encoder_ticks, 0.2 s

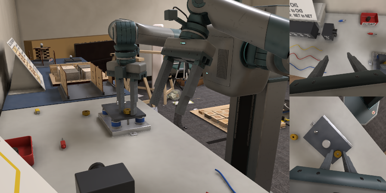R joints 100 -2 -91 77 -80 91 -141, 591 136 70, -1 0 -100, -63 77 0, 37. L joints 95 66 -70 123 -102 102 71, 572 399 170, 45 15 -88, 30 -95 0, 80. Torso joints 555. Base. Camera 842 933 371, -35 -89 -29, -93 37 -1
3183,2023,1012,2920,1137,3080,449,37,3133,2798,1254,3452,887,3208,2851,80,555,0,0,2048

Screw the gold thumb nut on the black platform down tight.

3187,2021,1006,2922,1137,3077,554,20,3133,2798,1254,3452,887,3208,2851,80,555,0,0,2048
